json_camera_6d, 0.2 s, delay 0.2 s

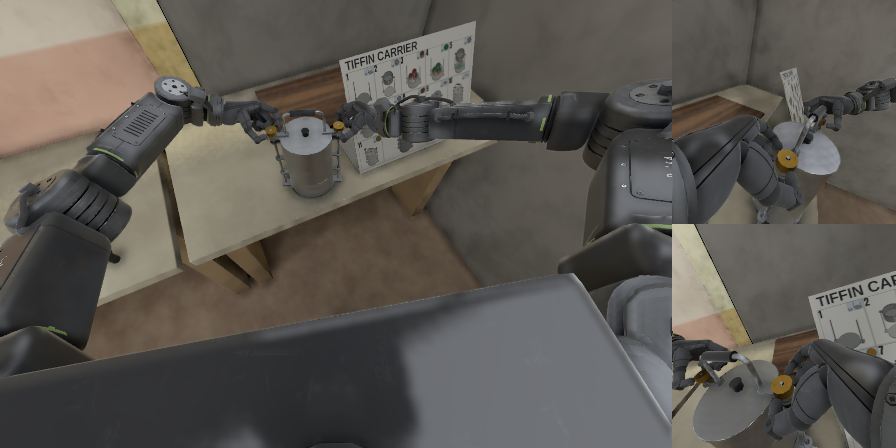R -1 -230 593, -83 33 44, -12 -88 45, 24, tips 13 13 90, 14 61 92, 6 36 60, -8 34 52, -18 33 47. L -147 -213 584, 71 65 28, -53 75 -39, 21, tips 14 -16 91, 14 -62 91, 5 -37 60, -8 -33 52, -18 -33 47. Base. Camera 616, 0 -45 -89
{"right": {"position": [-0.001, -0.230, 0.593], "rotation": [-0.540, -0.327, -0.775, -0.115, -0.884, 0.453], "gripper": 0.024, "thumb": [0.013, 0.013, 0.090], "index": [0.014, 0.061, 0.092], "middle": [0.006, 0.036, 0.060], "ring": [-0.008, 0.034, 0.052], "little": [-0.018, 0.033, 0.047]}, "left": {"position": [-0.147, -0.213, 0.584], "rotation": [0.460, -0.126, -0.879, -0.532, 0.753, -0.387], "gripper": 0.021, "thumb": [0.014, -0.016, 0.091], "index": [0.014, -0.062, 0.091], "middle": [0.005, -0.037, 0.060], "ring": [-0.008, -0.033, 0.052], "little": [-0.018, -0.033, 0.047]}, "base": [0.000, 0.000, 0.000]}

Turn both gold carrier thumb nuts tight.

{"right": {"position": [0.001, -0.229, 0.593], "rotation": [-0.505, -0.207, -0.838, -0.366, -0.828, 0.425], "gripper": 0.019, "thumb": [0.013, 0.018, 0.090], "index": [0.014, 0.062, 0.092], "middle": [0.006, 0.037, 0.061], "ring": [-0.008, 0.034, 0.055], "little": [-0.018, 0.033, 0.049]}, "left": {"position": [-0.147, -0.214, 0.585], "rotation": [0.517, -0.232, -0.824, -0.316, 0.843, -0.436], "gripper": 0.018, "thumb": [0.014, -0.017, 0.091], "index": [0.014, -0.061, 0.092], "middle": [0.005, -0.036, 0.062], "ring": [-0.008, -0.033, 0.054], "little": [-0.018, -0.033, 0.049]}, "base": [0.000, 0.000, 0.000]}
